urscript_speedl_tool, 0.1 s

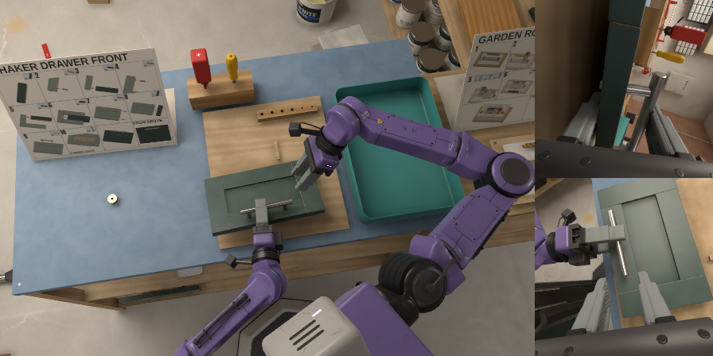R 75 1021 362, -44 82 -35, -15 32 94, 37. L -19 1126 312, -7 27 96, -7 -96 27, 55. Base. Camera 2066, 0 94 34, 100 0 0

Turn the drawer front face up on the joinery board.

speedl(in_tool([0.007, -0.003, 0.010, 0.04, -0.01, -0.01]), a=5) # right
rq_move(154) # right
speedl(in_tool([0.000, 0.000, 0.000, 0.00, 0.00, 0.00]), a=5) # left
rq_move(214) # left
set_base([0.000, 0.000, 0.00])
